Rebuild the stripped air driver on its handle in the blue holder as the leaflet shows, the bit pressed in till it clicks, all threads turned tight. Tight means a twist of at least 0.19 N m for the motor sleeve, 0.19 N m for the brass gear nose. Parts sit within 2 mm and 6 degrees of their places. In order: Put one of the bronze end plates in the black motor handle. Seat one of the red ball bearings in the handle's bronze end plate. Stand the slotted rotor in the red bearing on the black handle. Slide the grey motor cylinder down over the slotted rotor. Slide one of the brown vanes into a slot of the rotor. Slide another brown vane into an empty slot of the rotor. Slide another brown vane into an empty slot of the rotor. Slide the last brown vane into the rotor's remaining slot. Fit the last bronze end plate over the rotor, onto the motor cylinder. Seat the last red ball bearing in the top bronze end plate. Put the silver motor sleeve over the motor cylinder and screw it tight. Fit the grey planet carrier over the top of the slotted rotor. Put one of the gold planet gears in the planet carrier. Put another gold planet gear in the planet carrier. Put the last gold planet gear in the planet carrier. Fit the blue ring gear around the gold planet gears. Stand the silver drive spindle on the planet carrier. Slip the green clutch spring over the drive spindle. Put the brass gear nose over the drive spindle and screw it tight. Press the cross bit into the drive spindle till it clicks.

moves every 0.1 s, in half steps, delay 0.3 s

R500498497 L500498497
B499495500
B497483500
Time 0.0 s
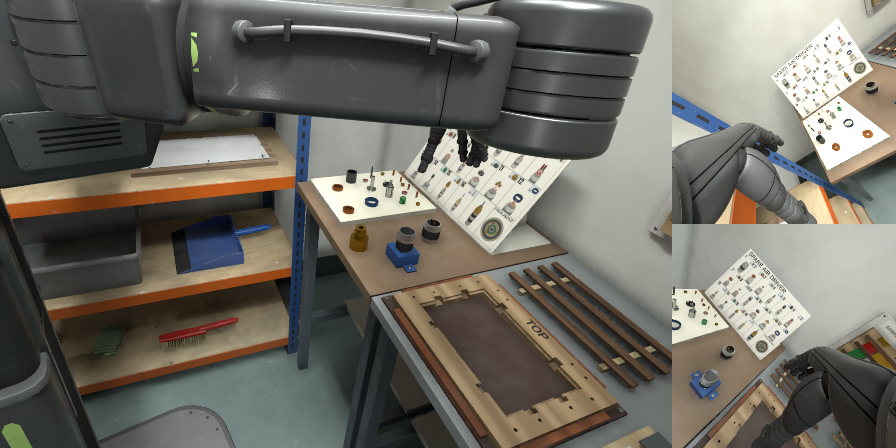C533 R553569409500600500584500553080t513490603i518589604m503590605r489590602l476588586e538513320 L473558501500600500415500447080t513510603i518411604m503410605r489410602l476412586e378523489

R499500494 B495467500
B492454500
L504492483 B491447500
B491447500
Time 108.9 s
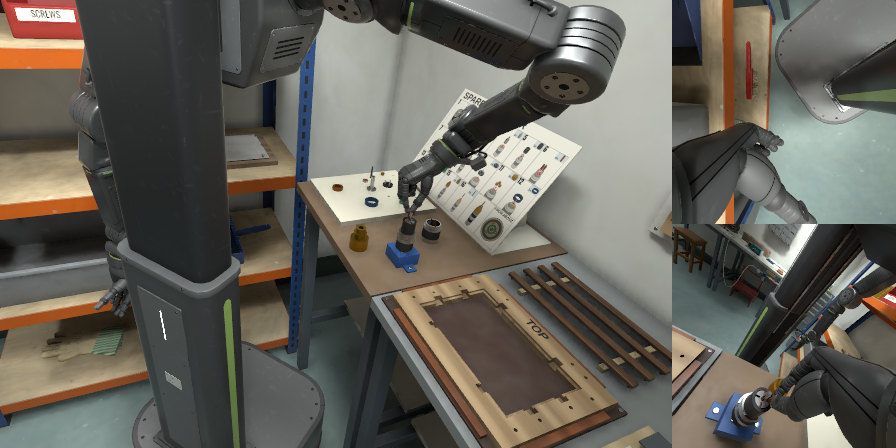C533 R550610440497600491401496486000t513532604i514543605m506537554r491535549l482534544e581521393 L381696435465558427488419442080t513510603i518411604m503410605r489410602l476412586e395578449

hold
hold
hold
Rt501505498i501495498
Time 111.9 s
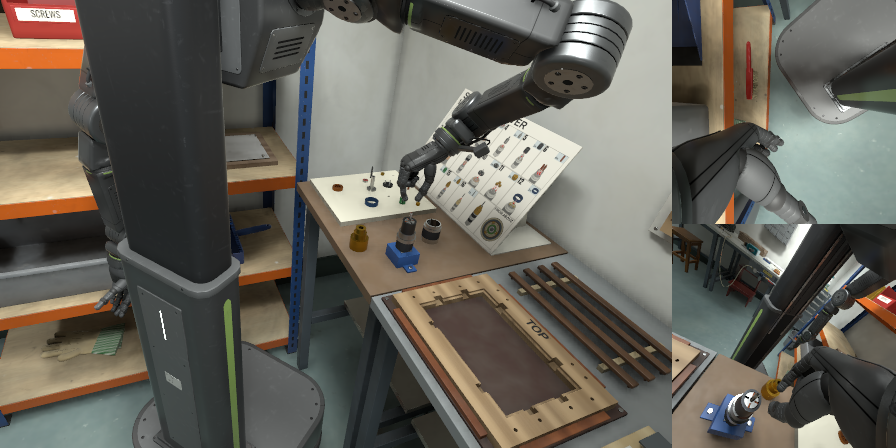C533 R551603443497600492401496489007t513525604i513553605m505536562r491534555l482533550e581519392 L381696435465558427488419442080t513510603i518411604m503410605r489410602l476412586e395578449

R526512630503540499500e504532573
R526518630505546497500e502530574
R524522623505548497500e499528571
R523526614504548495500
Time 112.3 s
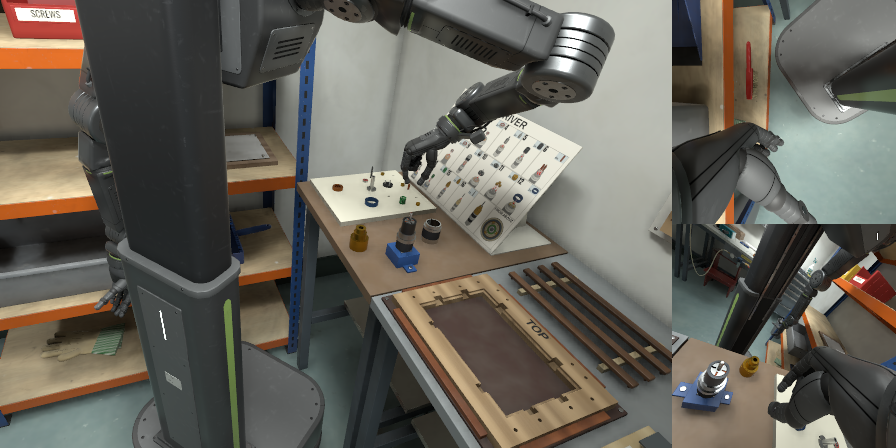C533 R555603461496600492400497506007t513525604i513553605m505536562r491534555l482533550e582524401 L381696435465558427488419442080t513510603i518411604m503410605r489410602l476412586e395578449

R521526605504548495500
R519530598504548495500
R517532591504550495500
R517534585504550495500
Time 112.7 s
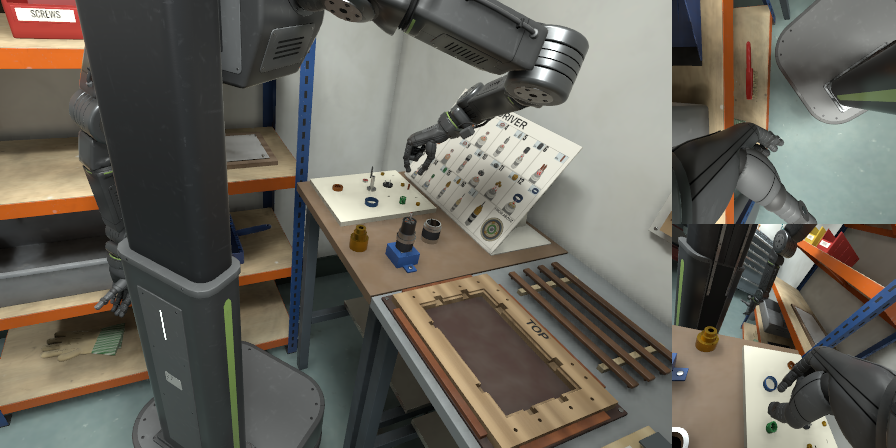C533 R559607482495600494405497532007t513525604i513553605m505536562r491534555l482533550e582529413 L381696435465558427488419442080t513510603i518411604m503410605r489410602l476412586e395578449

R514536580504550495500
R514538576504548495500
R512542569504548495500e483522541
R512546562504548495500e483520541
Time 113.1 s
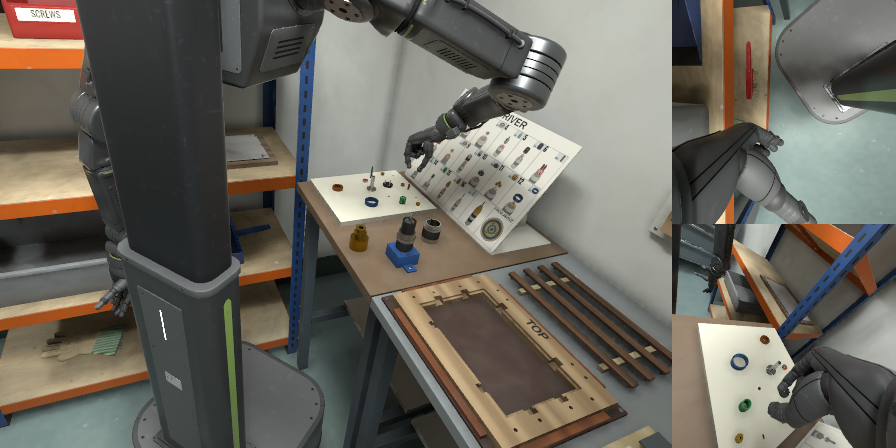C533 R562612497496600496418499558007t513525604i513553605m505536562r491534555l482533550e580534422 L381696435465558427488419442080t513510603i518411604m503410605r489410602l476412586e395578449

R510552554504548495500
R509556545502548494500
R505552531502544494500
R501546517502536494500
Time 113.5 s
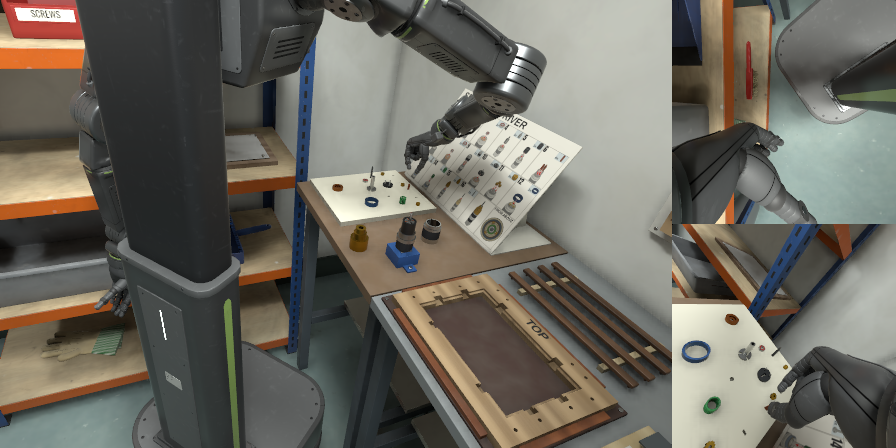C533 R565620509497600498438500578007t513525604i513553605m505536562r491534555l482533550e577538429 L381696435465558427488419442080t513510603i518411604m503410605r489410602l476412586e395578449

R500530506501522496500
hold
hold
hold
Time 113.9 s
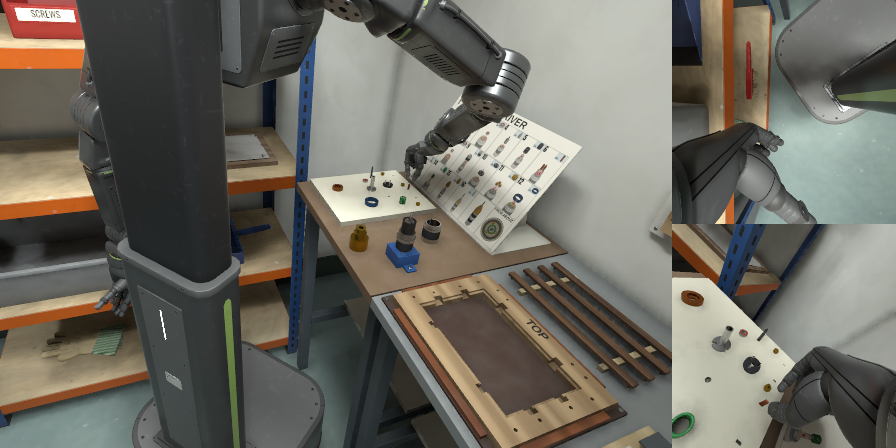C533 R566627515499600499456500590007t513525604i513553605m505536562r491534555l482533550e574542434 L381696435465558427488419442080t513510603i518411604m503410605r489410602l476412586e395578449

hold
hold
hold
R499500497
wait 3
R497508495
R497516495
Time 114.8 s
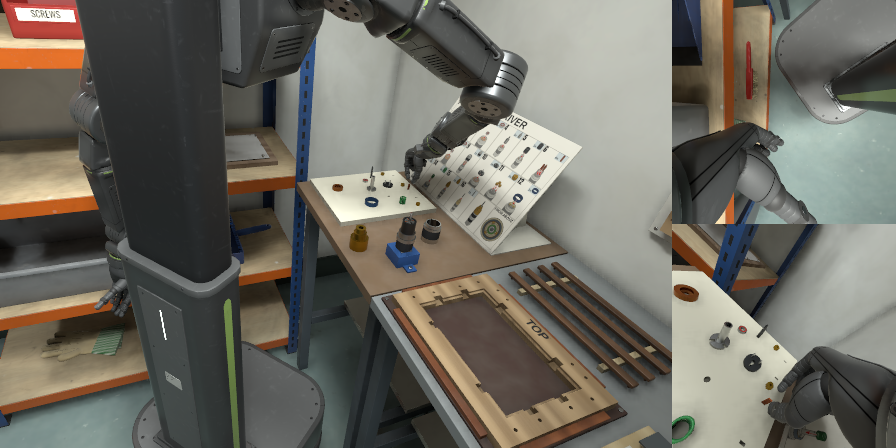C533 R566630515500600499460501592007t513525604i513553605m505536562r491534555l482533550e574543435 L381696435465558427488419442080t513510603i518411604m503410605r489410602l476412586e395578449

R497522495
R497520497503500499500
hold
hold
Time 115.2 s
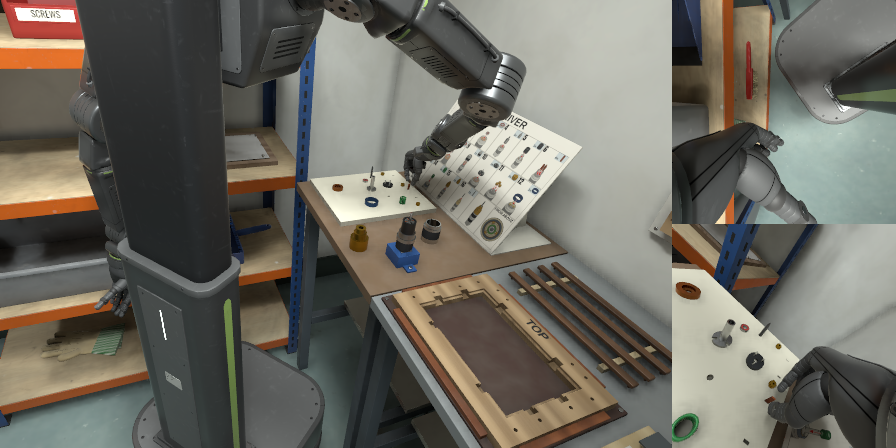C533 R566631514500600499460501592007t513525604i513553605m505536562r491534555l482533550e573543435 L381696435465558427488419442080t513510603i518411604m503410605r489410602l476412586e395578449

R498500499500500500500
hold
hold
hold
Rt500505500i501495500
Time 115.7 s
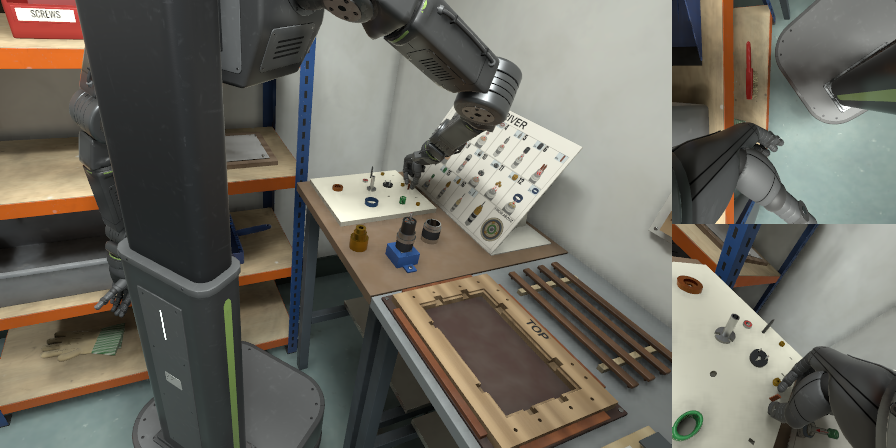C533 R566634514500600500460500592007t513525604i513553605m505536562r491534555l482533550e572545435 L381696435465558427488419442080t513510603i518411604m503410605r489410602l476412586e395578449

hold
Rt500505500i501494500
Rt500504500i500494500
Rt500504500i500495500
Rt500504500i501495499
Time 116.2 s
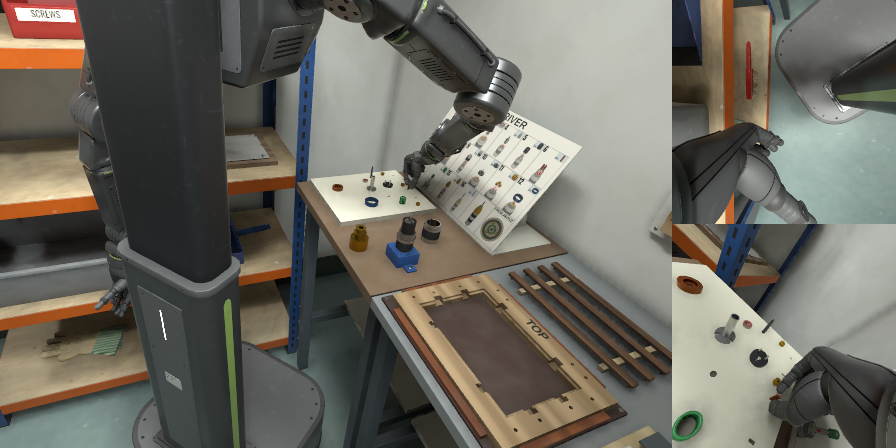C533 R566634514500600500460500592002t513528604i513550606m505536562r491534555l482533550e572546435 L381696435465558427488419442080t513510603i518411604m503410605r489410602l476412586e395578449

R499494497t500505500
R499484497t500503498i501494498
R499468497501494498500t500507497i501490497m501500498r500500498l501500498
R499452496503484497500m501500497
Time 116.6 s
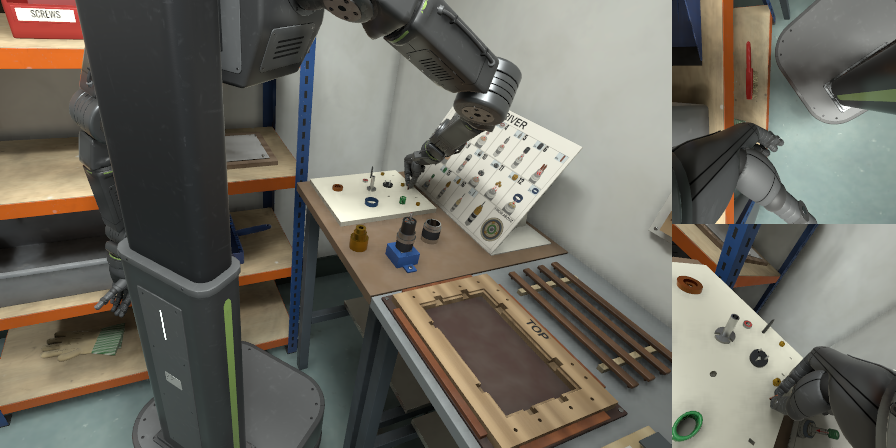C533 R566634514500600500460500592000t513532605i514545606m505536562r491534555l482533550e572546435 L381696435465558427488419442080t513510603i518411604m503410605r489410602l476412586e395578449

R498442487503474497500t501508497r500500498
R495440477506464495500m500500497r500500498l501500498
R493442464506458495500r500500498e524468464
R491444455508454496500t502507498m500500497r500500498l500500498
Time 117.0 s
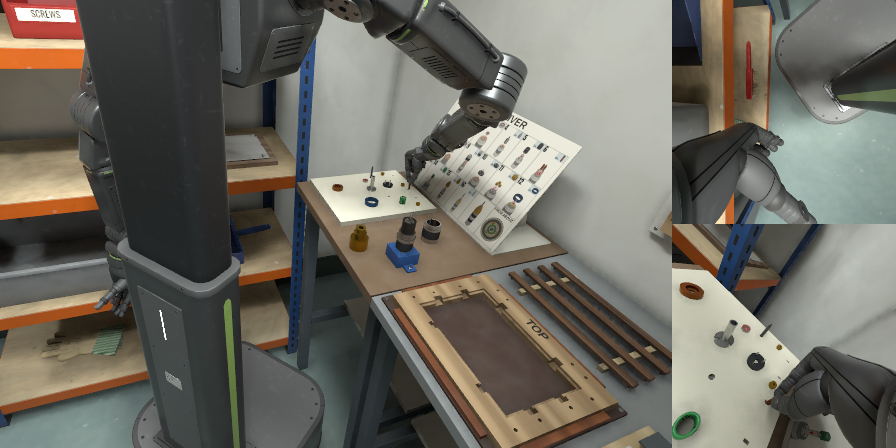C533 R566629514501600500457500590000t512533604i514543605m505537560r491534554l482533548e574543434 L381696435465558427488419442080t513510603i518411604m503410605r489410602l476412586e395578449

R488450444508454496500
R488452439508454496500m500500498r500500498l500501498
R488458433507454498500
R487460429507454498500
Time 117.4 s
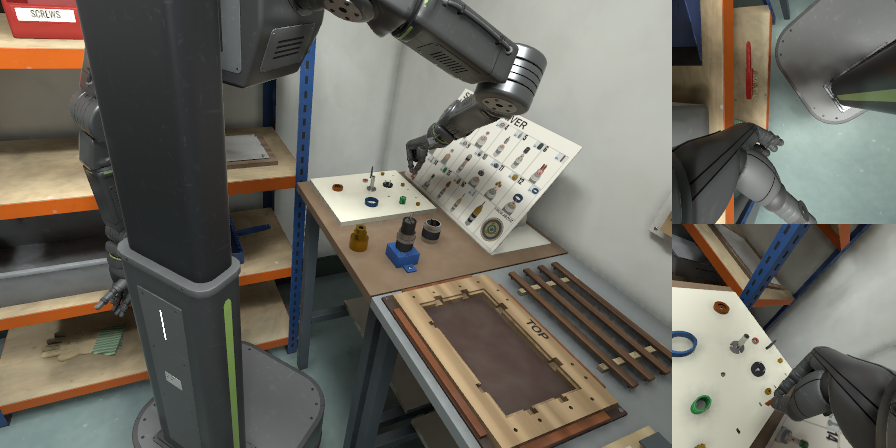C533 R565621510503600504441499581000t512533604i514543605m506537558r492534552l483533547e578538428 L381696435465558427488419442080t513510603i518411604m503410605r489410602l476412586e395578449

R487462422507454498500i501493497m500501499r500501499l500501499
R486462418509454499500
R485466414508454501500
R483468409508454501500
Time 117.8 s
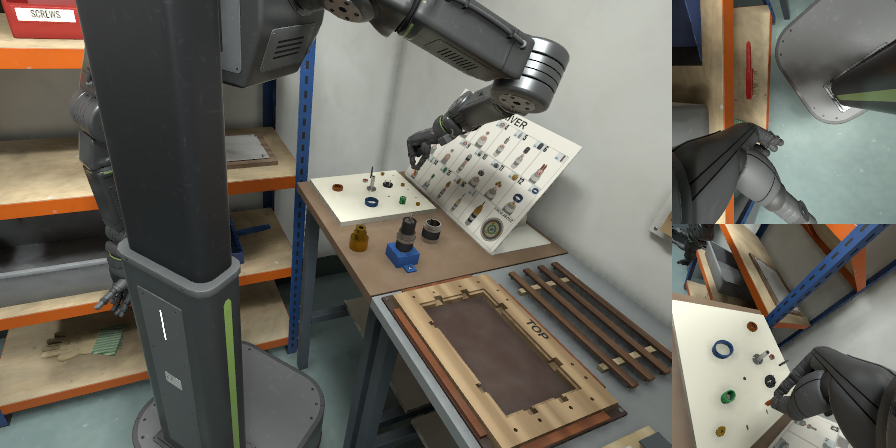C533 R564613500504599509422497562000t513532604i514543605m506537555r492534550l482534545e580534418 L381696435465558427488419442080t513510603i518411604m503410605r489410602l476412586e395578449

R483470402508454501500
R483470396508454502500
R481472387508454502500
R480472378508454502500
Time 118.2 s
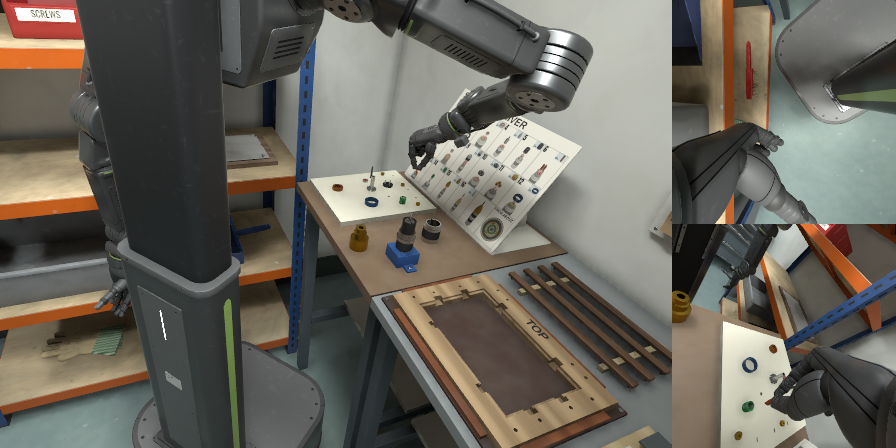C533 R561606485502599516407496536000t513533604i514543605m506538555r492535549l482534544e582529407 L381696435465558427488419442080t513510603i518411604m503410605r489410602l476412586e395578449

R480476372506456502500
R478480369505458504500
R478486371505464504500
R477494373503468505500
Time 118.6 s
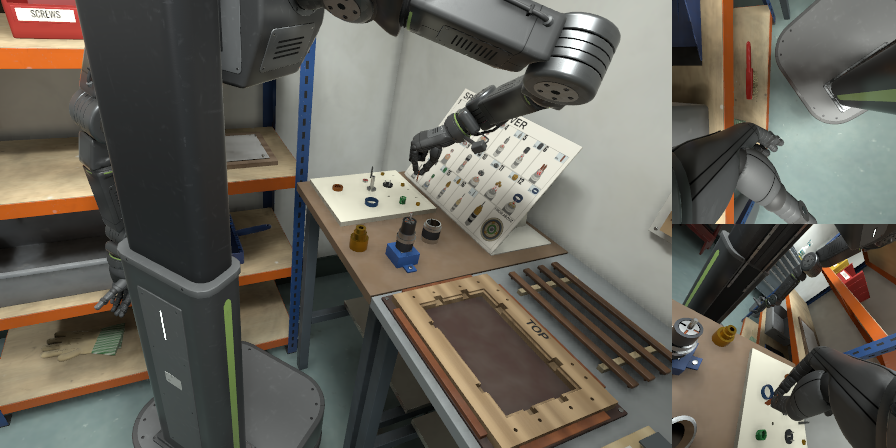C533 R558602467497598521401494510000t513533604i514543605m506538555r492535549l482534544e581522395 L381696435465558427488419442080t513510603i518411604m503410605r489410602l476412586e395578449

R481506389503474503500
R484524411501480503500
R489536442501488503500
R493542470
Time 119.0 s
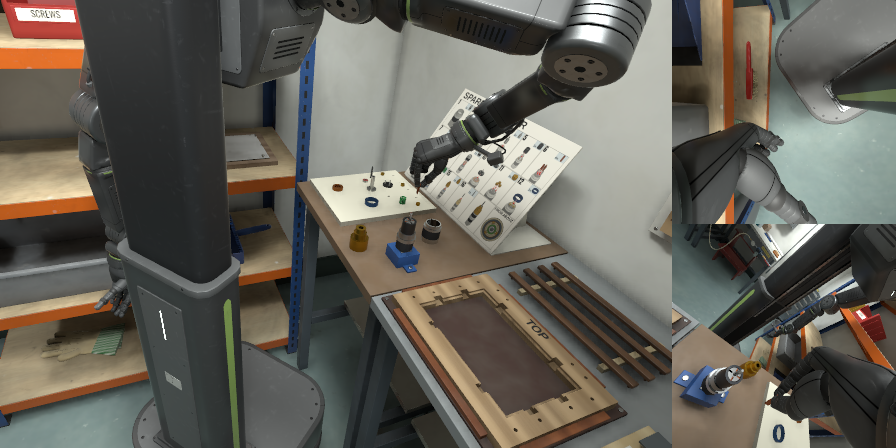C533 R555599448491597523401493490000t513533604i514543605m506538555r492535549l482534544e579512383 L381696435465558427488419442080t513510603i518411604m503410605r489410602l476412586e395578449

R497534489
R499520497
hold
hold
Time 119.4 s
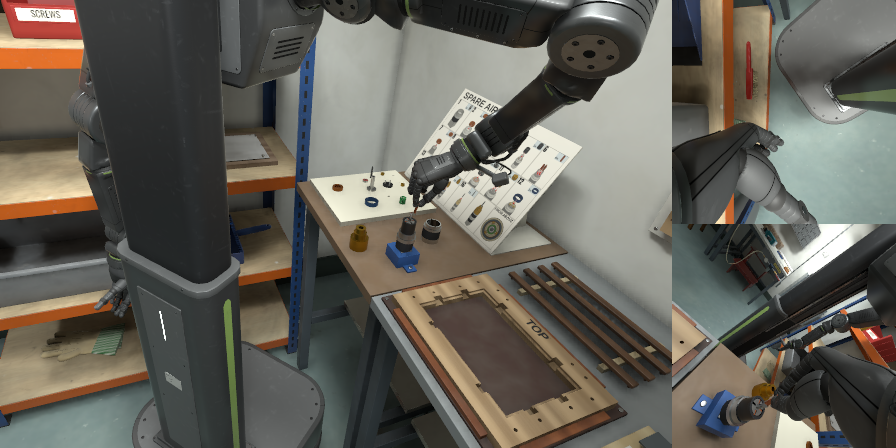C533 R553604433487596524402492480000t513533604i514543605m506538555r492535549l482534544e577510380 L381696435465558427488419442080t513510603i518411604m503410605r489410602l476412586e395578449

hold
hold
hold
R499500504
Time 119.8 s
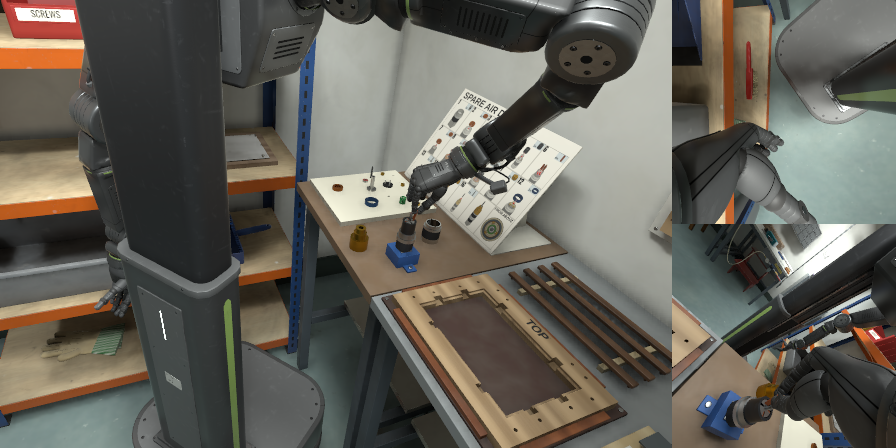C533 R553606433487596524403492479000t513533604i514543605m506538555r492535549l482534544e578511381 L381696435465558427488419442080t513510603i518411604m503410605r489410602l476412586e395578449

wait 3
R497502501
R495504503497504501500t502508497i501493498r500501499
R495506503497506501500
R495504503
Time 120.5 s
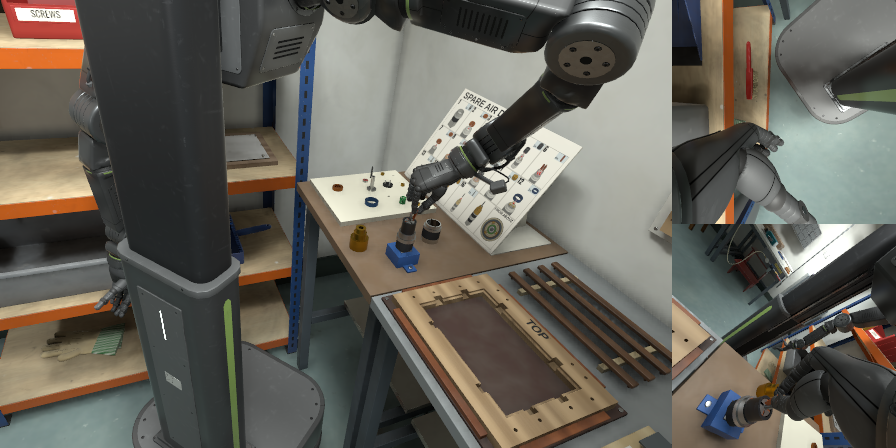C533 R553607433487596524402492479000t513533604i514543605m506538555r492535549l482534544e578512381 L381696435465558427488419442080t513510603i518411604m503410605r489410602l476412586e395578449

R497504501500504500500
R497506501
hold
R497504501
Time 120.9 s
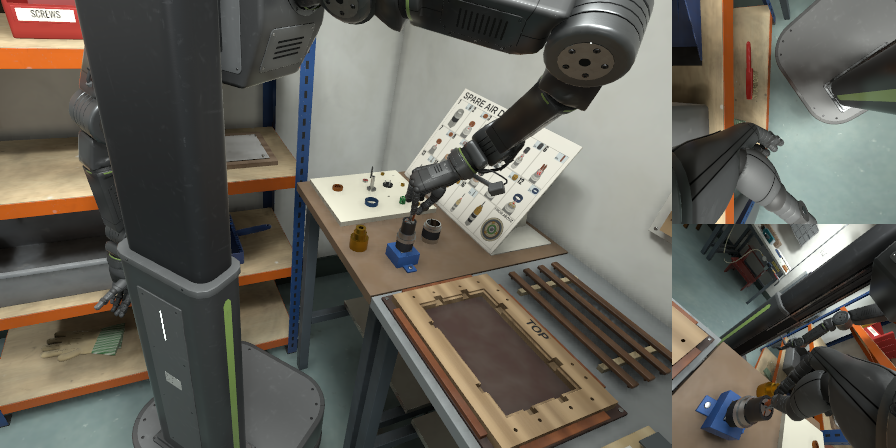C533 R552607433487596523402491482000t513533604i514543606m506538555r492536548l482534544e578512382 L381696435465558427488419442080t513510603i518411604m503410605r489410602l476412586e395578449

R498502499
R499502497
R501502498
R501502498498500499500
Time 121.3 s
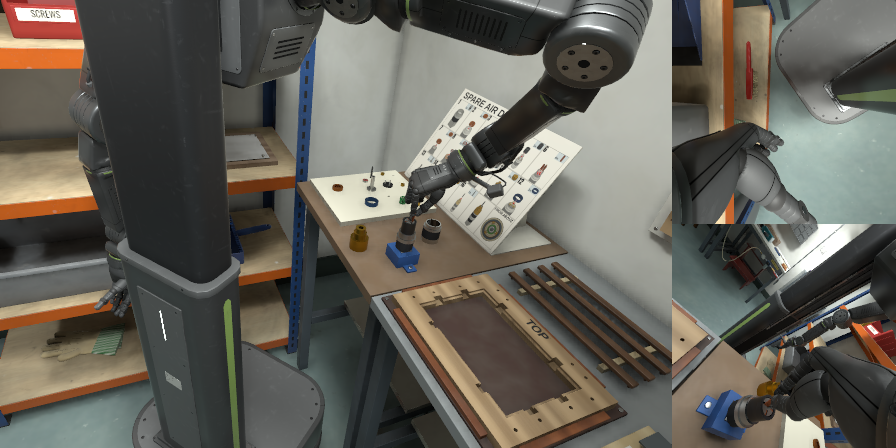C533 R552608433487596523402491483000t513533604i514543606m506538555r492536548l482534544e578513382 L381696435465558427488419442080t513510603i518411604m503410605r489410602l476412586e395578449

R497502503488500498500
R495502509477500495500
R495504515468500490500
R495504517468500490500
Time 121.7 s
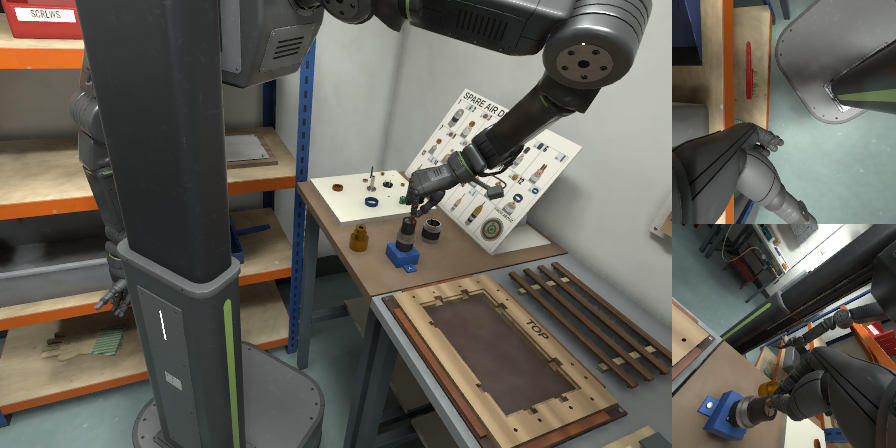C533 R552609433487596523402491483000t513533604i514543606m506538555r492536548l482534544e578513382 L381696435465558427488419442080t513510603i518411604m503410605r489410602l476412586e395578449

R498504514476500490500
hold
R499504502
hold
